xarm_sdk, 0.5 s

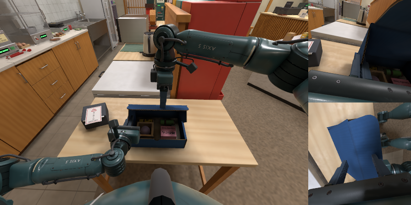R 463 -13 244, -8 1 -100, -100 -1 8, 62. L 461 125 127, 98 -1 -19, -2 -100 -2, 2. Base. Camera 112 3 535, 75 3 -66, 4 -100 0
right.set_servo_cartesian([463.3, -13.4, 244.0, 175.6, 0.5, -89.7])
right.set_gripper_position(482)
left.set_servo_cartesian([461.4, 124.8, 127.0, -173.9, -79.1, -7.0])
left.set_gripper_position(15)
base.move(0.0, 0.0, 0.0)

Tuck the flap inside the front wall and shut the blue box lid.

right.set_servo_cartesian([470.5, -13.8, 207.0, 172.6, 0.5, -90.1])
right.set_gripper_position(479)
left.set_servo_cartesian([462.9, 126.8, 123.7, -177.4, -77.6, -3.0])
left.set_gripper_position(0)
base.move(0.2, 0.0, 0.0)
